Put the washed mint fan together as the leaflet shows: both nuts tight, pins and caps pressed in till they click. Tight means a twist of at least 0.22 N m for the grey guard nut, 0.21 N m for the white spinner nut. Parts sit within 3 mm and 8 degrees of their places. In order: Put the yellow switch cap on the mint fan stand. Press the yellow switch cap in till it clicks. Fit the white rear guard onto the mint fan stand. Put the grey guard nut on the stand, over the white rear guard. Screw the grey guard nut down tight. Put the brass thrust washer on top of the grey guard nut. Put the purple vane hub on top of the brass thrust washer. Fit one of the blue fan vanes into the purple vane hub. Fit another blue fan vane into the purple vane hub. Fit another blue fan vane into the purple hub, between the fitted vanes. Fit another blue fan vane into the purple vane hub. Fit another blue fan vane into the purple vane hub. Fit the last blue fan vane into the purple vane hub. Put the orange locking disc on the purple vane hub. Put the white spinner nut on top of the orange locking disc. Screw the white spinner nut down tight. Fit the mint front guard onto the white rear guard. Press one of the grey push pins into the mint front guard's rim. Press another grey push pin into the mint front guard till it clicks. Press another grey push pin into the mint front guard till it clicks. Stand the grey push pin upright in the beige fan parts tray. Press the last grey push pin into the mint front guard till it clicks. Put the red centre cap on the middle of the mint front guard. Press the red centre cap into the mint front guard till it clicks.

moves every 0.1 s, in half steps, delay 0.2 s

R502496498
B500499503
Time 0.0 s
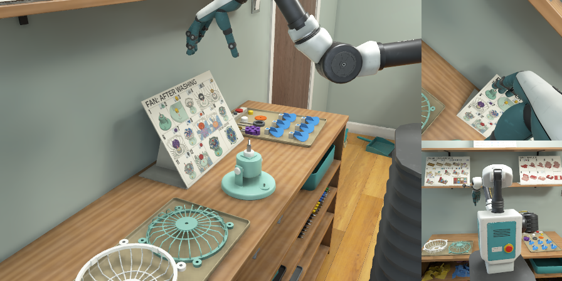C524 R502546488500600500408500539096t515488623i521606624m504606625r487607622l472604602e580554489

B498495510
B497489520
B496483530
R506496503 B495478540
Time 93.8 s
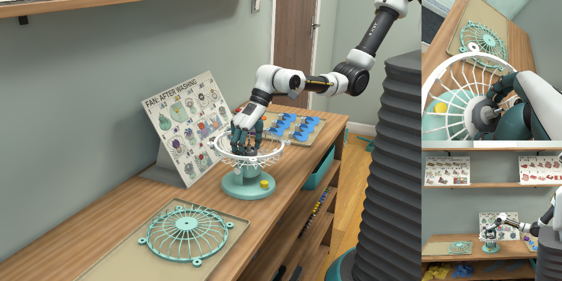C524 R527624512499600501440500420057t515511625i524582625m506583625r490541566l479539559e610583565

R504496499498404498500
R504494499498414498500
R504492501500430498500
R504494501500446498500
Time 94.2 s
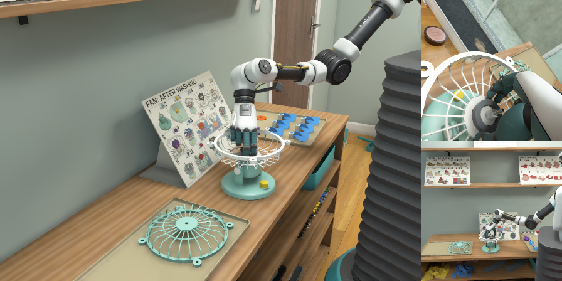C524 R527624511499600500509500400057t515511625i524582625m506583625r490541566l479539559e595570561

R506494501500470498500
R506494501500488500500
R506496501
hold
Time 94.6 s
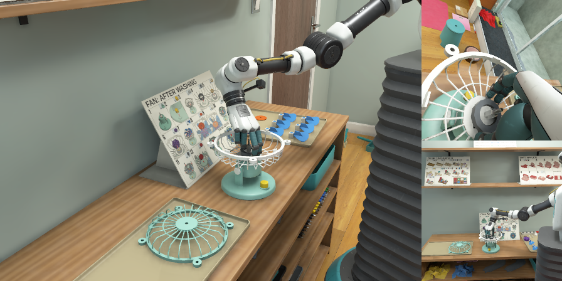C524 R528624512500600500540500409057t515511625i524582625m506583625r490541566l479539559e589559555

Rt500505500i500495500m500495500
hold
Rt500505500i500495500m500495500
Rt500499500i500495500m500495500
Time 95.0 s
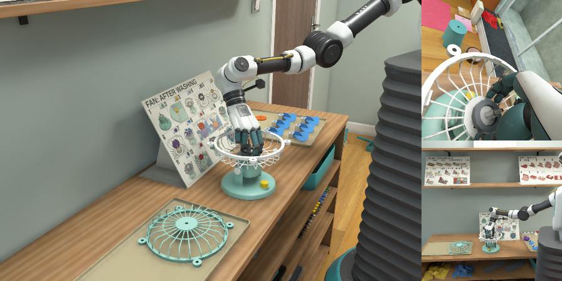C524 R528624512500600500541500409052t515513625i524579625m506580626r490541566l479539559e589559554

Ri500495500m500495500
Ri499500500m500494500
Rt500508499i499498500m500498499r500500499
Rt501517498i499494499m500496498r500500497l500500498
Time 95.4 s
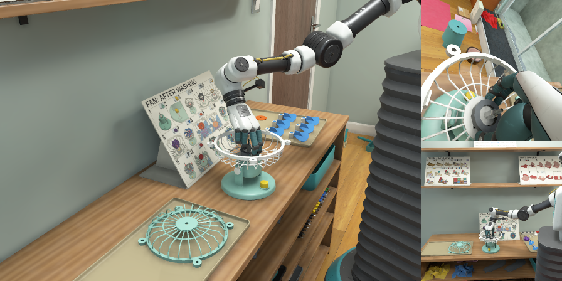C524 R528624511500600500541500409048t515512625i524575626m506574626r490541566l479539559e589559554

Rt501523496i499490498m500492497l501500497
Rr500500497
Rt501522496i499488498m500489497r500500497l501501497
Rt502521496
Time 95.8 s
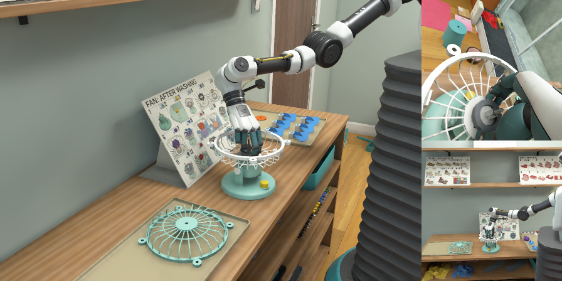C524 R528624512500600500541500409045t515515624i524575625m506575625r490541563l479539556e589559554

Rr500500497l500500498
Rl500500498
R504494501500504500500r500500497l500500498
R504496501500522500500
R504496501500542500500r499501498l500501498
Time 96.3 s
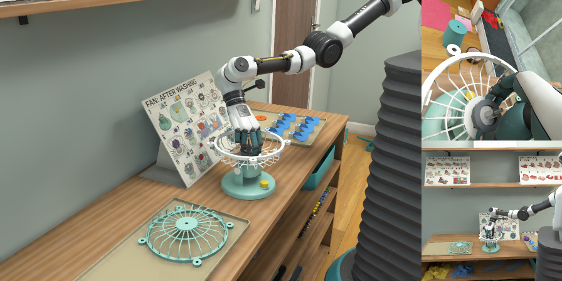C524 R528624511500600500540500409044t515515624i524574625m506574625r491540559l479540553e589559555

R504496501500562502500
R504496501500578502500
R504496501500586500500t503522496r500501499l500501499
R504496501500588500500
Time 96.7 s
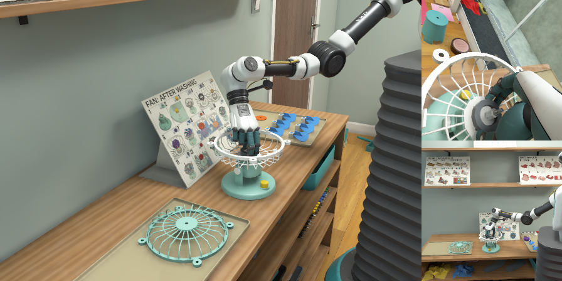C524 R528624512500600500507500400044t515515624i524574625m506574625r490541557l479541551e599574564

R502496500500588500500
R502496498500588502500
R504496499502588502500
R504496501502588500500
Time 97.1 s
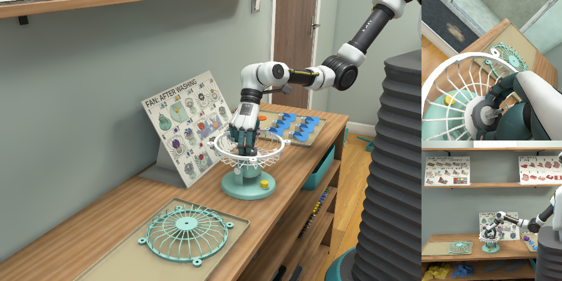C524 R527624512501600500447500415044t515515624i524575626m506575625r490542556l478541551e612584565

R502496500502588500500
R502496498502588500500
R504496499502588500500
R504496499502588500500
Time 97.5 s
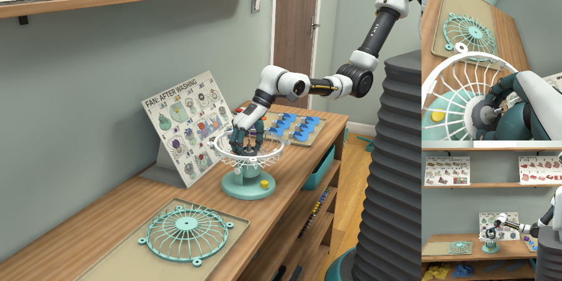C524 R527624512501600499404500471044t515515624i524575626m506575625r490542556l478541551e621586556

R504496499502590500500
R502496498502588500500
R502496498502586500500
R504496499502582500500
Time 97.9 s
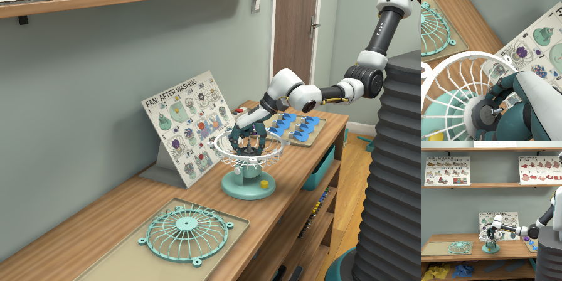C524 R527624512500600499406500533044t515515624i524575626m506574625r490542556l478541551e620582545

R502496498502568500500t504521496r500501499
R502496498502552498500
R502496498502528498500
hold
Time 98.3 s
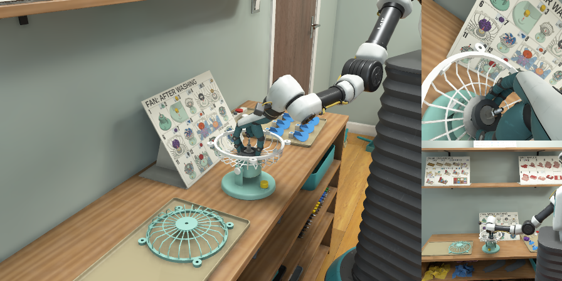C524 R527624512499600500430500571044t516515624i524575626m506574625r490542556l478541551e613573536

R502494498500502500500
hold
hold
R502496498t501516498i499491498m500492498
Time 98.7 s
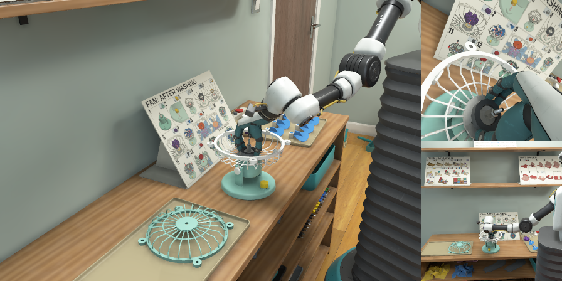C524 R528624512500600500436500577044t516515624i524575626m506574625r490543556l478541550e612571535

Rt500506500i500497500m500497500
Rt500499500i500501500m500501500
Rt500497500i500503500m500503500
Rt501495500i500505500m500505500
Rt500495500i500507500m500507500r500499504l501498502
Rt499499500i500505500l500498505
Ri500502500m500502500r500498506l500499504
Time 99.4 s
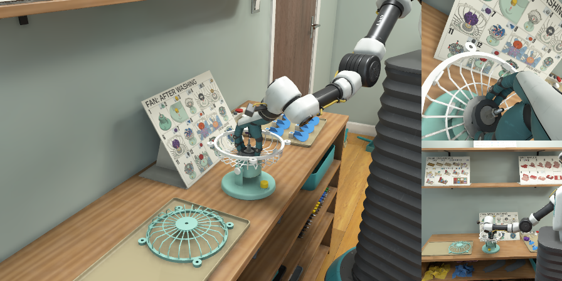C524 R527624512500600500436500577054t516510625i524579626m506579626r490543556l478541551e612571535

R504496501500496500500t499502500l500499506
R502496500500478500500r500500502
R502496500500456500500r500500502
R504498501500432500500r500500502
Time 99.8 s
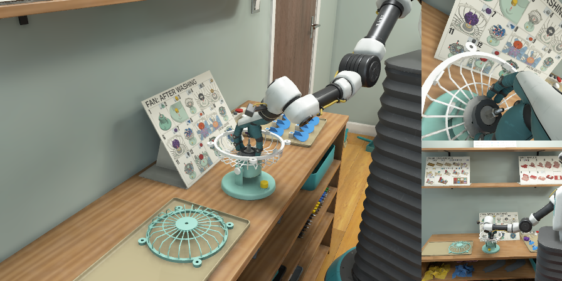C524 R527624512500600500434500575057t515511625i524583626m506582626r490540562l478539557e613573536

R504496499500414500500r500500502l501500501
R502496500500402500500r500500502
R502496500500396502500
R502496500500392502500
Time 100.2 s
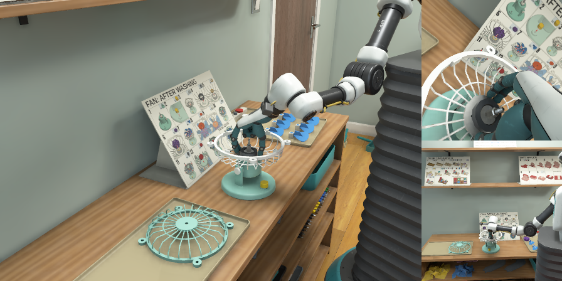C524 R528624512501600500403501523057t515511625i524583626m506582626r490541565l479539559e621583546

R502496498500392500500r500500501
R500496498498392500500
R502496498498392500500
R504496499498392500500
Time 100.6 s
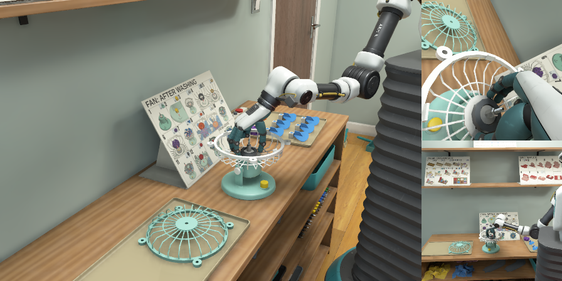C524 R528624512500600501410500457057t515511625i524583626m506582626r490540566l479539560e618586559

R504496499498394498500
R502496498498398498500
R502494500498408498500
R502494500498426498500
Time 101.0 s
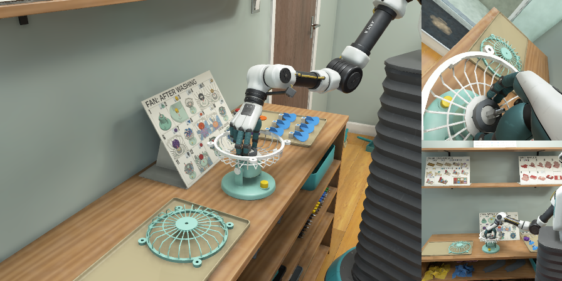C524 R528624512499600501473501404057t515511625i524583626m506582626r490540566l479539560e605579566

R504494501498446498500
R504494501500470500500
R504494501
hold
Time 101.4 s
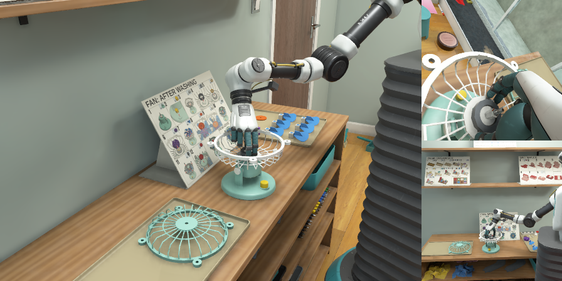C524 R528624511500600500513500401057t515511625i524583626m506582626r490540566l479539560e596570562

hold
Rt500505500i500496500m500495500
hold
Rt500505500i500495500m500494500
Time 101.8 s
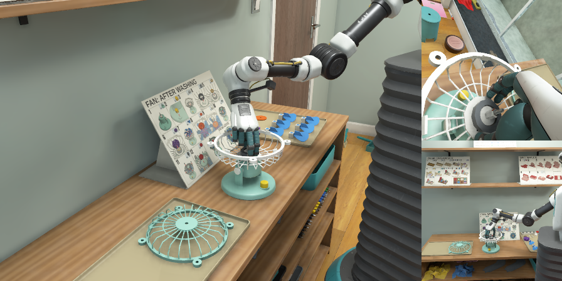C524 R528624512500600500514500401054t515512625i524582626m506581626r490540566l479539560e596570561

Rt500499500i500494500m500494500
Ri500494500m500494500
Ri500494500m500500499
Rt500509499i499497499m500497498r500500499
